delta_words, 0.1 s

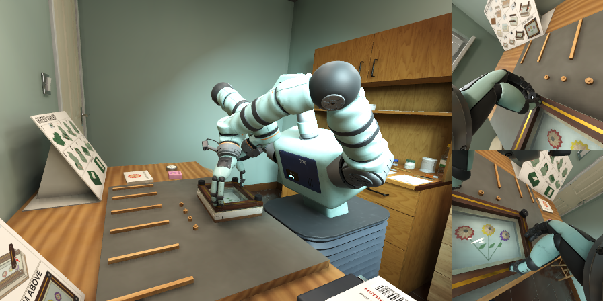R 28 238 695, 0 100 0, -92 -1 39, 60, tips 13 3 105, 20 75 105, 5 76 105. L -6 235 537, 1 100 0, 14 0 99, 12, tips 21 -26 104, 20 -53 105, 4 -49 104. Base. Camera 1131, 1 19 98, 100 -5 0

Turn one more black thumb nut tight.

R down 9 tipaway 0 open 1t500499500m499500502 L left 1 down 1 near 1 tipaway 0 close 12t487480491i498512496m501507496 B500500500
